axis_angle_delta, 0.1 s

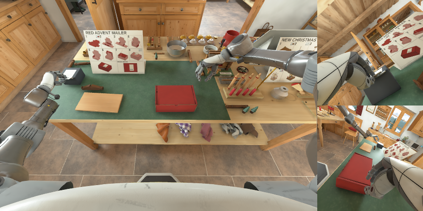R 674 -261 928, -19 12 -97, 18 98 9, 20, tips 16 33 134, 25 69 136, 6 69 135, -11 70 132. L 768 648 847, 74 -1 -67, -67 1 -74, 0, tips 18 -44 133, 25 -58 135, 7 -59 134, -11 -57 132. Base. Head 0 54. Camera 129 1 1427, 58 0 -82, 0 -100 0

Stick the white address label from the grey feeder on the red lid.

right position: 0.0 0.0 0.0; rotation: 1.00 -0.07 0.06 0.1; thumb: 0.0 0.0 0.0; middle: 0.0 0.0 0.0; ring: 0.0 0.0 0.0
left position: 0.6 0.0 2.2; rotation: -0.48 0.85 -0.21 0.1; thumb: 0.1 -1.4 -0.6; index: -0.2 1.0 -0.3; middle: 0.0 0.4 -0.2; ring: 0.0 0.5 -0.2
base: 0.0 0.0 0.0
